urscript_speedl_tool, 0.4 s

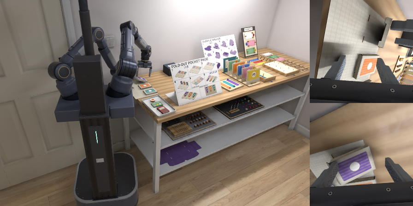R -81 891 1849, -9 99 -12, 97 12 23, 98. L -148 904 1722, 55 68 49, 51 -73 45, 64. Base. Camera 945, 1 53 84, 100 -2 0

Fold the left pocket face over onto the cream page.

speedl(in_tool([0.024, -0.022, 0.051, 0.09, 0.15, -0.50]), a=5) # right
rq_move(27) # right
speedl(in_tool([0.000, 0.000, 0.000, 0.00, 0.00, 0.00]), a=5) # left
rq_move(103) # left
set_base([0.000, 0.000, 0.000])
